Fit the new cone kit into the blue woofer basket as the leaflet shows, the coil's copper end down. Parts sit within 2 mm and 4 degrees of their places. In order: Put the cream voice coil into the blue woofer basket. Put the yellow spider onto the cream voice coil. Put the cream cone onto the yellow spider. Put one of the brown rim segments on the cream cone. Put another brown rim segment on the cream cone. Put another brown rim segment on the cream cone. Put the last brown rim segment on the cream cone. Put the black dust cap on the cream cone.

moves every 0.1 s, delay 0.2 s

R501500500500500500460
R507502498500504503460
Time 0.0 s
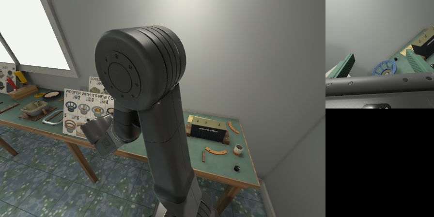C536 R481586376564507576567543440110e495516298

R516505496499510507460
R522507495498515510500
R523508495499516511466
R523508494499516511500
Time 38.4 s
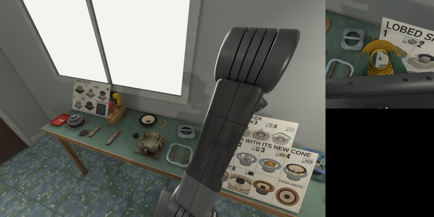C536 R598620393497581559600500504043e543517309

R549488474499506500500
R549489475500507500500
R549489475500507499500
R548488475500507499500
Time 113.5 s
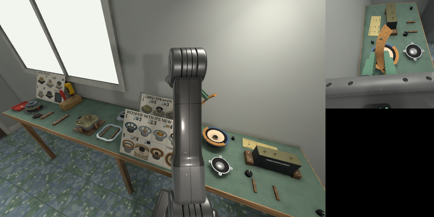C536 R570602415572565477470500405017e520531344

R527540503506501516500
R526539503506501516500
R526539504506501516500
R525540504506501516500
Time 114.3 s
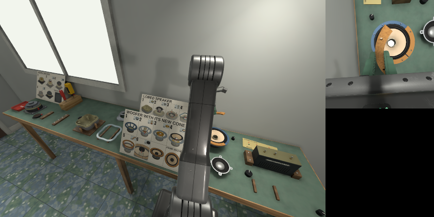C536 R590635419537592487467500406017e537538352

R518542504506501516500
R513541503506501515500
R508537502506501513500
R504526500504501509500
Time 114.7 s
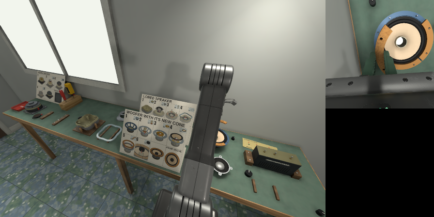C536 R600655421510599496465500406017e552549358

R501515500
R499506500501500501500
hold
hold
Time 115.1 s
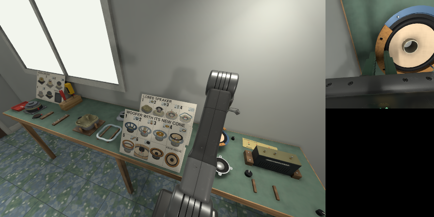C536 R602666422500600501464500407017e556554360

hold
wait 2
R498499499
R498499500
hold
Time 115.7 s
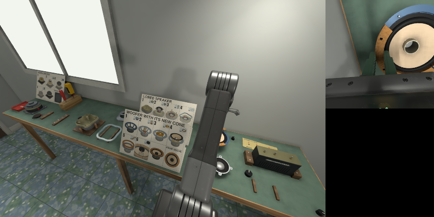C536 R602666422499600501464501407017e556554360

hold
R499499499
hold
R499500499
R500501499502501500500
R500503499
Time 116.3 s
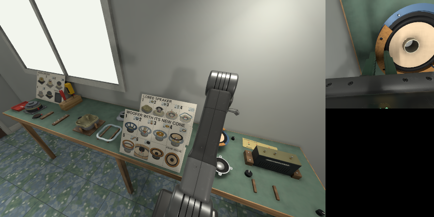C536 R601666422499600501464501407017e556554360

R500503499
R499505500
R499505500
R499504499
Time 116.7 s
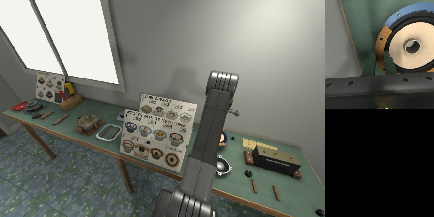C536 R601668422499600503463502407017e556554361

R499504499
R499503499
hold
hold
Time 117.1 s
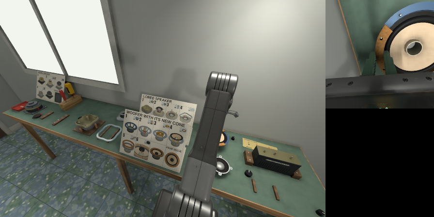C536 R601670422500600503463502407017e557555361

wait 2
R500500499501500501510
R500500499501500501508
R500500500500500500500
R499500500
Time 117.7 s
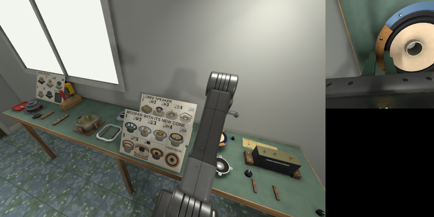C536 R601670422499600503463503407017e557555361

hold
hold
R500491499500499499500
R500475499499498498500
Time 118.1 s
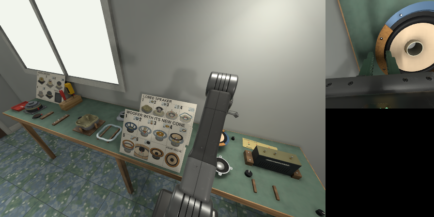C536 R601670422499600503463502407025e557555361

R500459499499495496500
R500449499498493494500
R498445499498492493513
R494445500498491493500
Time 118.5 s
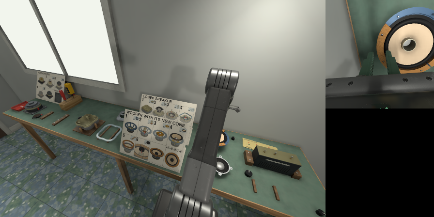C536 R602655422505600501470502405025e553548356

R488446501498491493500
R482448502498492493500
R474453503498492493500
R466459504499491492500
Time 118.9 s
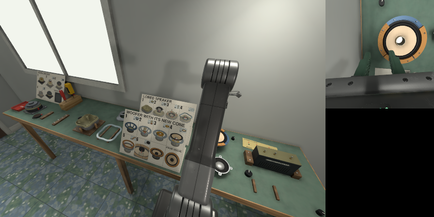C536 R598634422514599500481502402038e547540351

R459466505499491492500
R454473506499492493500
R451480507499492493500
R449486506500491493500
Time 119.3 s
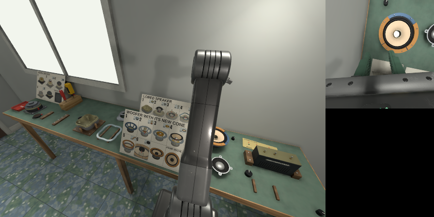C536 R583618425525597500494502400038e536532344

R447490506500491493500
R447492507500492493500
R447493508500492493500
R448494507501491493500
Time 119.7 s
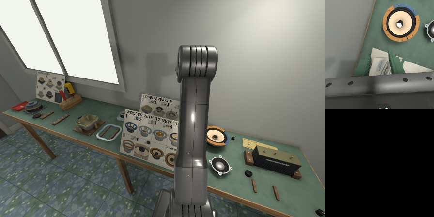C536 R558612429536593504508501400038e521528340

R447493507501491493500
R447493507501491493500
R447494507502492493500
R448494507502492493500
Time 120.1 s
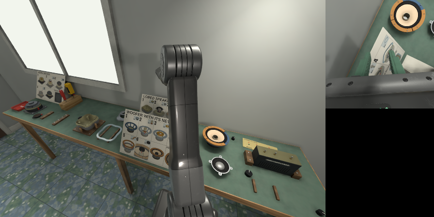C536 R535609432545588511522501402038e510528339

R448493507502491493500
R447492508502491493500
R447492508503491493500
R448493508503492494500
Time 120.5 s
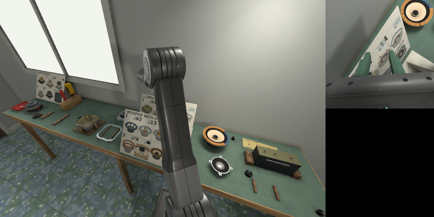C536 R515607436552583518532500405038e502530339

R448493507503492494500
R447494507503491493500
R446495508504491493500
R447498508504492494500
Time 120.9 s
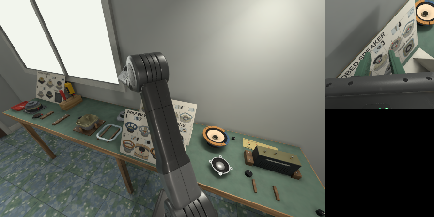C536 R489604440558576530545500411038e488535341

R448503508504492494500
R450510508504491494500
R459516506504492495500
R476520503503494496500
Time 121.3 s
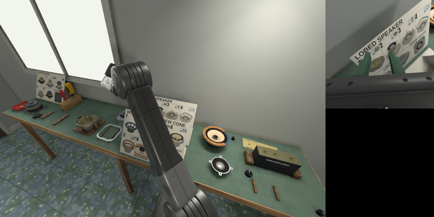C536 R469604444561569539555500416038e478541343

R490517501502496498500
hold
hold
hold
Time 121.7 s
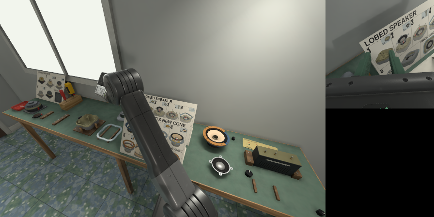C536 R460612445561564547561500421038e471547344

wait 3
R502499498
hold
R501499499
hold
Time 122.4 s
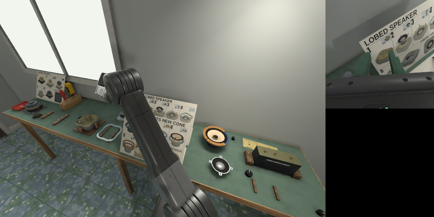C536 R460612445560565547561500421038e471547344

hold
B494505500
B484512500
B472521500
B462528500
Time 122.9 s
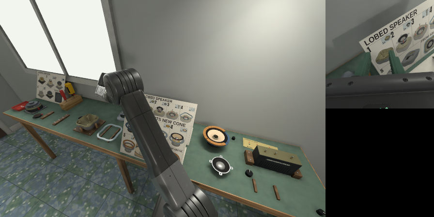C536 R460612445560565547561500421038e471547344

B456533500
B452536500
B452536500
B454534500
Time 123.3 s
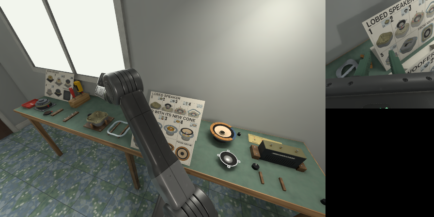C536 R459612445560565547561500421038e471547344

B460530500
B468524500
B479516500
R503500500500500500500 B490508500
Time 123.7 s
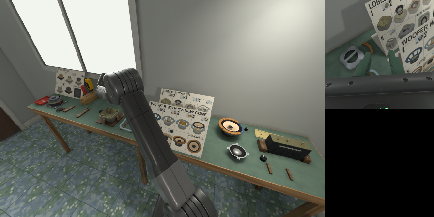C536 R460612445560564547561500421038e474547346

R503500501
R502500501
hold
hold
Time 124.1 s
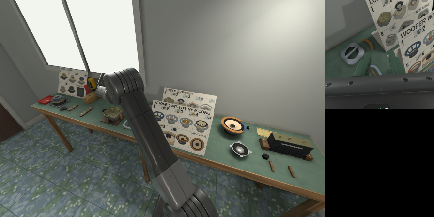C536 R460612445561564547561500421038e471546344

R506519509
R513538520
R516548526
R515547526
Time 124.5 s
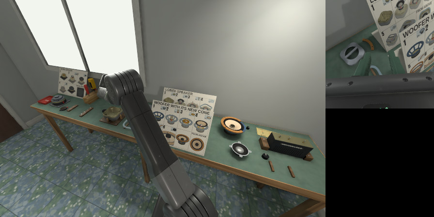C536 R462620450561564547561500421038e471551349

R515547525
R514546524
R514546524
R514546524
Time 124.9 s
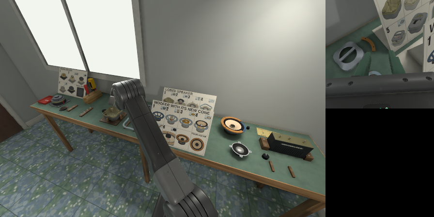C536 R469641461561564546561500421038e470564360

R515546525
R514545525
R514544524
R512540521
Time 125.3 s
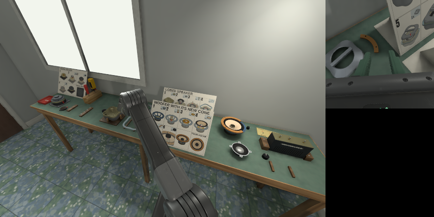C536 R475661472561564546561500421038e471582370

R510530515
R506518509
R503507504
hold
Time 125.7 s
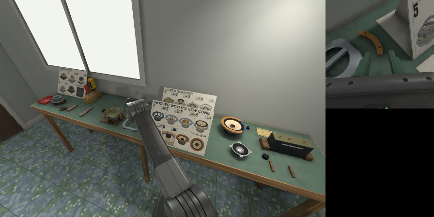C536 R478675479561564547561500421038e472597376

R501499499
hold
R502500500
R508507504
R514516509
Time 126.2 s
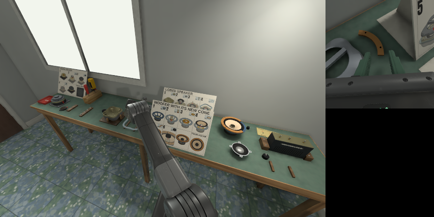C536 R479676480561564547561500421038e473598376

R515521509
R512519507
R508513504
R505508502
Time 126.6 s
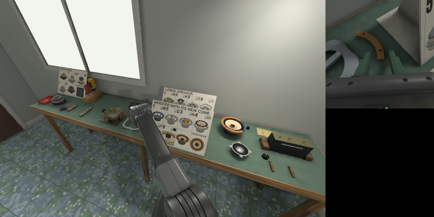C536 R484683483561565547561500421038e475606379

R502503501
hold
hold
R501499498500500500472
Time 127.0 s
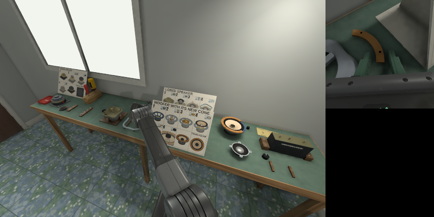C536 R486686485561564547561500421038e476609380

hold
hold
hold
hold
hold
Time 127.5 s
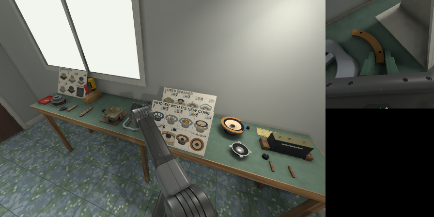C536 R486687485561564547561500421017e476609380

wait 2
R500482499
R500464499
R500449498
R501446498500501500500
R501442499
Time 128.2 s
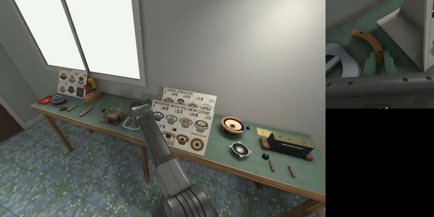C536 R486677485560564547561500421017e477599378

R501442499
R501442498500501500500
R501442498
R501442499
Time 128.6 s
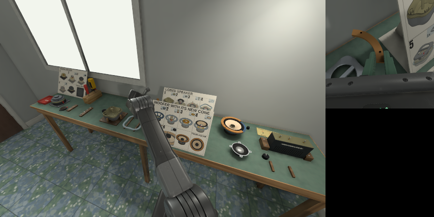C536 R486656485561564547561500421017e478588376

R501442499500501500500
R503443497
R506443496
R513444494501501500500
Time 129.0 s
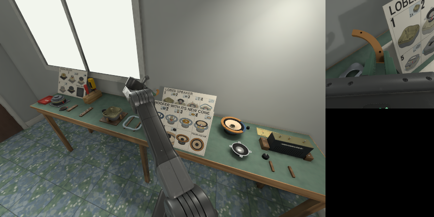C536 R486631485561565546560500420017e479579373

R519447491
R528452487
R535458483500501499500
R543468481
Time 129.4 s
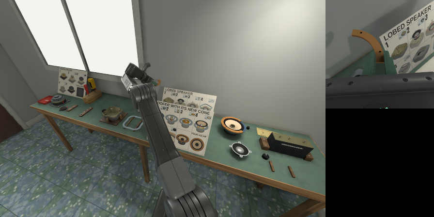C536 R490608483562564545559501419017e482569369

R547477479500501500500
R551485477
R552491477
R552496477500501500500
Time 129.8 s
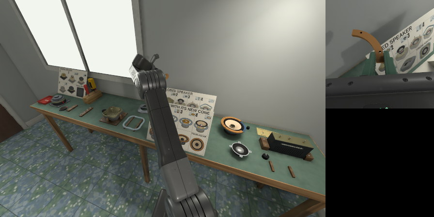C536 R508594476563564545558500419017e492551361

R552498476
R552499476
R553498476500501500500
R553499477
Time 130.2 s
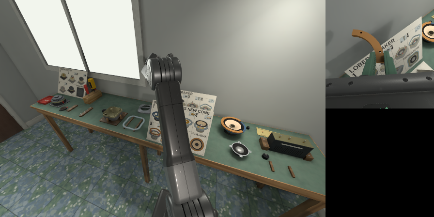C536 R532592465563564544557500418017e507536349

R553499477
R552499476500501500500
R552499476
R552499477500501500500
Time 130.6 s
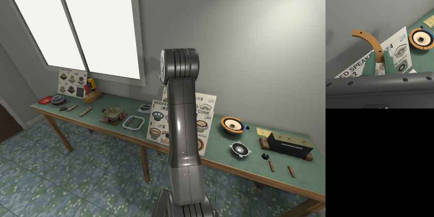C536 R555592455563564544557500418017e517529341

R553499477
R553498477500501500500
R552499476
R552499476
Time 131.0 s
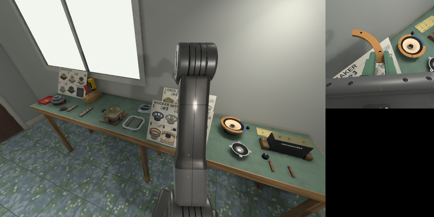C536 R577592446563564543556500417017e526525335

R552499477500501500500
R552499477
R551499477
R551499476501501500500
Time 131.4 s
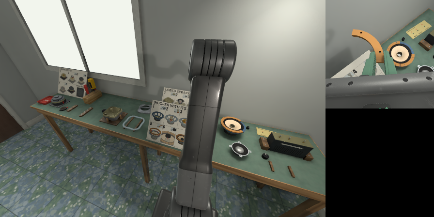C536 R597592438564564542555500417017e532524332

R551501477
R551506477500501500500
R550513478
R546521480500501499500
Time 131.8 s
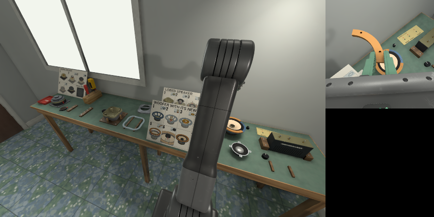C536 R622593427564565542554501416017e542524329

R542529481
R534538484
R527545487500501500500
R518550491
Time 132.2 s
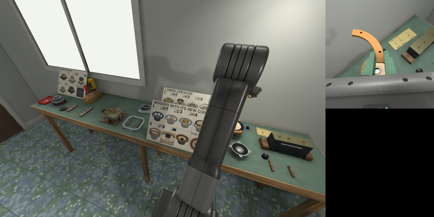C536 R641603419565564541553500415017e552528331

R511553494
R505555497
R501555498501501500500
R499556499
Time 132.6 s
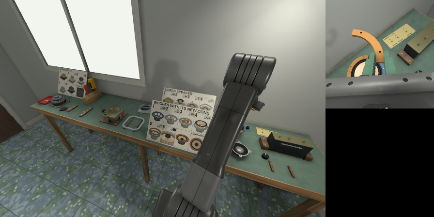C536 R648623415565564540552500415017e560534335

R498556499
R499554499
R499548500
R499534500
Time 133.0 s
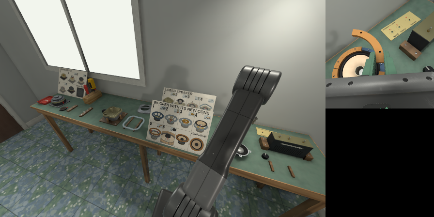C536 R649647415566564540551500414017e573545340

R498520500500500500500
R498508499
hold
hold
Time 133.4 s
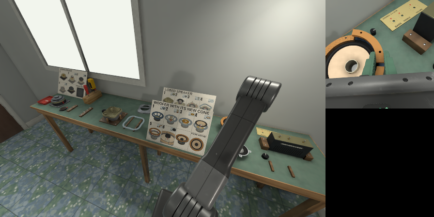C536 R649663415565564540551501414017e580554344

hold
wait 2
R498498501
hold
hold
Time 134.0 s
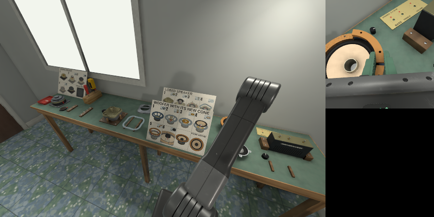C536 R649664415565564540551501414017e580554344

R499499499
hold
R499500499
R499501499501500501500
R499503499
R499503499
